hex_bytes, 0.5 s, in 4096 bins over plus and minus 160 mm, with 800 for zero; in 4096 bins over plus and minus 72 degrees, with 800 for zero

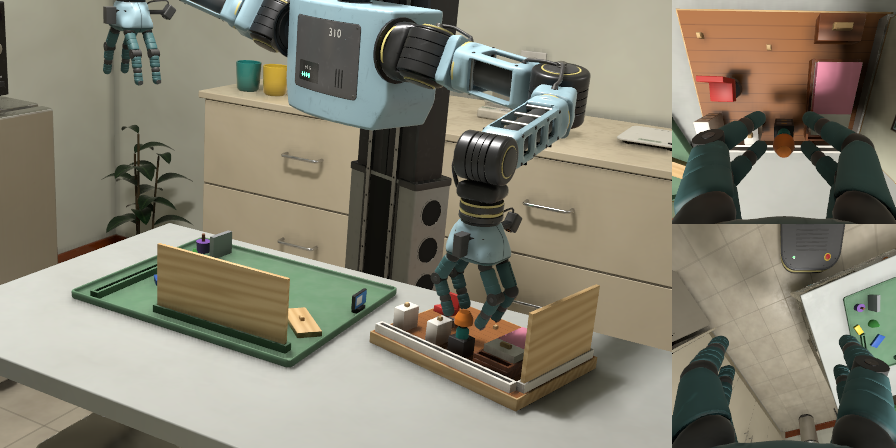R -374 282 1750, 0 100 0, 63 0 -78, 112, tips 19 -66 131, 19 66 131, -19 66 131, -19 -66 131. L 223 494 1184, 3 100 3, 70 0 -71, 38, tips 19 27 131, 19 -27 131, -19 -27 131, -19 27 131. Base. Camera 577, 2 31 95, 100 -6 0

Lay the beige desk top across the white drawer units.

80080080080080080000080080080080080080080080080080080080074D67169A7F97FA96C9CF8008297FF8007D57FC8007E1801800826800800800800
